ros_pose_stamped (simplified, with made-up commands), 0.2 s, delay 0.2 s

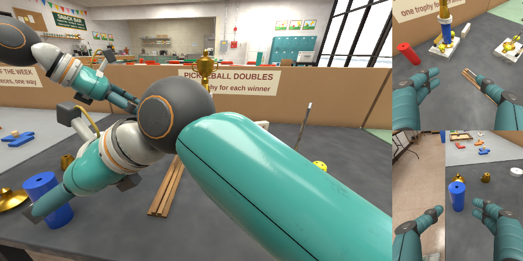R 351 244 860, 7 81 -58, 100 -9 0, 54, tips 0 -36 145, 12 35 147, -12 35 147. L 563 216 916, 53 -57 -63, -74 -68 -1, 67, tips 0 43 145, 12 -42 147, -12 -41 147. Base. Head 9 26. Camera 198 14 1049, 89 14 -44, 16 -99 0
right_pose: {position: {x: 0.3511, y: 0.2436, z: 0.8597}, orientation: {x: -0.654, y: -0.601, z: -0.338, w: 0.311}}
right_gripper: {position: 0.0538}
right_thumb: {thumb_x: 0.0000, thumb_y: -0.0357, thumb_z: 0.1453}
right_index: {index_x: 0.0115, index_y: 0.0352, index_z: 0.1467}
right_middle: {middle_x: -0.0115, middle_y: 0.0352, middle_z: 0.1466}
left_pose: {position: {x: 0.5628, y: 0.2156, z: 0.9157}, orientation: {x: 0.827, y: -0.365, z: 0.393, w: 0.170}}
left_gripper: {position: 0.0671}
left_thumb: {thumb_x: 0.0000, thumb_y: 0.0426, thumb_z: 0.1454}
left_index: {index_x: 0.0115, index_y: -0.0420, index_z: 0.1469}
left_middle: {middle_x: -0.0115, middle_y: -0.0414, middle_z: 0.1468}
base: {forward: 0.0000, left: 0.0000, turn_left: 0.000}
head: {pan: 0.156, tilt: 0.455}

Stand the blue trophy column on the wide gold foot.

right_pose: {position: {x: 0.3542, y: 0.2779, z: 0.8336}, orientation: {x: -0.654, y: -0.601, z: -0.339, w: 0.311}}
right_gripper: {position: 0.0535}
right_thumb: {thumb_x: 0.0000, thumb_y: -0.0356, thumb_z: 0.1452}
right_index: {index_x: 0.0115, index_y: 0.0353, index_z: 0.1467}
right_middle: {middle_x: -0.0115, middle_y: 0.0353, middle_z: 0.1465}
left_pose: {position: {x: 0.5628, y: 0.2157, z: 0.9159}, orientation: {x: 0.826, y: -0.365, z: 0.393, w: 0.170}}
left_gripper: {position: 0.0676}
left_thumb: {thumb_x: 0.0000, thumb_y: 0.0428, thumb_z: 0.1454}
left_index: {index_x: 0.0115, index_y: -0.0424, index_z: 0.1469}
left_middle: {middle_x: -0.0115, middle_y: -0.0417, middle_z: 0.1468}
base: {forward: 0.0000, left: 0.0002, turn_left: 0.000}
head: {pan: 0.158, tilt: 0.453}
